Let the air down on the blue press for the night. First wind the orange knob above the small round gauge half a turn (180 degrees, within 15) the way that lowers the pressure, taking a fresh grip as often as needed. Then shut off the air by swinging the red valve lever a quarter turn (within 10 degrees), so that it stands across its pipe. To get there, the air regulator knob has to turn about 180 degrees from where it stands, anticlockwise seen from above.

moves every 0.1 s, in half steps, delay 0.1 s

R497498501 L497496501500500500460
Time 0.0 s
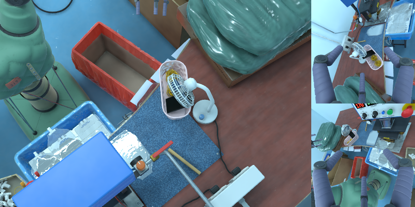C571 R376759340579561501493510401102e272694401 L503780438496552415406527521102e428707487

L496498485500498504460
L497500462503492513460
L498504429504486522500
L497506404506482532460
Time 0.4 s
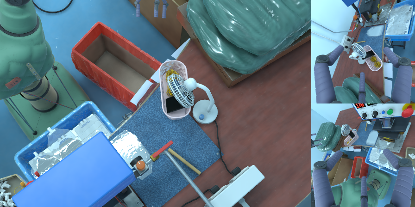C571 R376759340579561501493510401102e272694401 L503780434495552415404522519094e428707487

L496508388508480538471
L497508382506478541500
L498508380506476541500
L498508380506476541500
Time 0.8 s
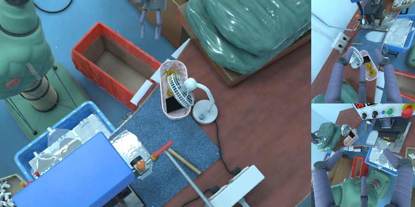C571 R376759340579561501493510401102e272694401 L503782415493555417400500508058e430707481

R496496500 L497510382509476540500
L497510382509476540500
L495512381509476540500
L496512379506476541500
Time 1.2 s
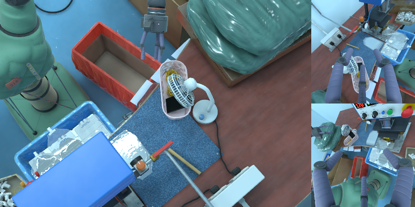C571 R376759339579561501493510401102e272694401 L503785395491557418403475494058e435709474

L496512379506476541500
L495514381506476541500
L495514381507476539500
L493516382507476539500
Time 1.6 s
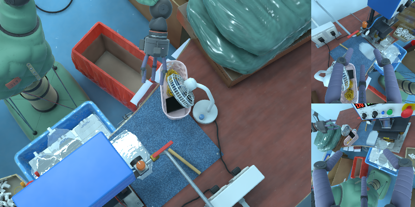C571 R376759339579561501493510401102e272694401 L502788374488558420414453479058e440714464

L493518382507476539500
L493520382506476541500
L493522382506476541500
L492524384506476541500
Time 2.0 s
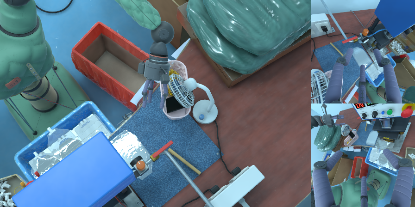C571 R376759339579561501493510401102e272694401 L501791354484559420432436466058e445720452

L489528385506476541500
L488532386507476539500
L487532402506478537500
L487530424503484529500
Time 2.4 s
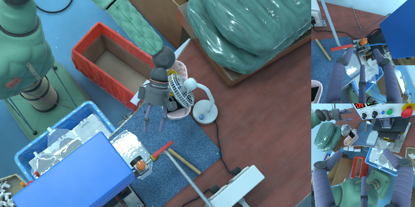C571 R376759339579561501493510401102e272694401 L500797334481558421454423455058e449730438

L489520454502488519500
L495510479
hold
hold
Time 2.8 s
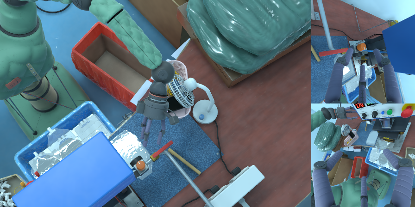C571 R375759339579561501493510401102e271694401 L499801325480557421466420451058e450737430

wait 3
L496496503
L496494504
L496492503
hold
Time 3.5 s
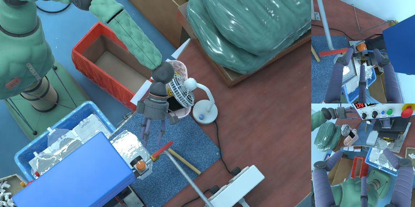C571 R375759339579561501493510401102e272694401 L498801325480557420466420451058e450737430

hold
hold
L496500498500502500500
L488518478500510500500
L476540454500518500500
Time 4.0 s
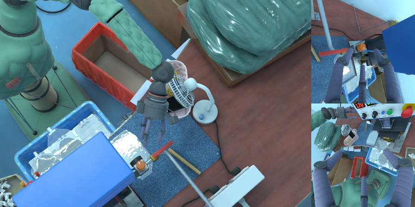C571 R375759339579561501493510401102e272694401 L498800325480557420466420451058e450737430

L467560432500524500500
L463566423500526500500
L465562428500524500500
L466552438500520500500
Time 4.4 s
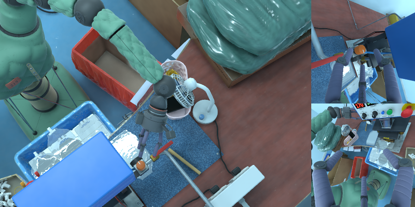C571 R376759339579561501493510401102e272694401 L494809316470558424460420455058e451750420

L474536453
L480524468498504499471
L488512483
L494502495498498499500
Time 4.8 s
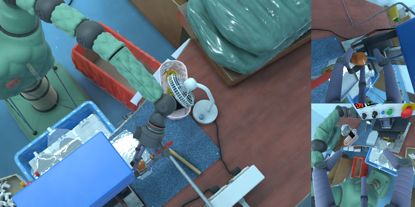C571 R375759339579561501493510401102e271694401 L490817306464558427457420458058e449767410

hold
hold
L496496503
hold
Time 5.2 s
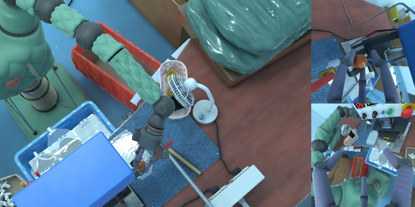C571 R375759339579561501493510401102e271694401 L489818305464557426457420459040e449767410

hold
hold
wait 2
L500496500500484500500
L501496498500468500500
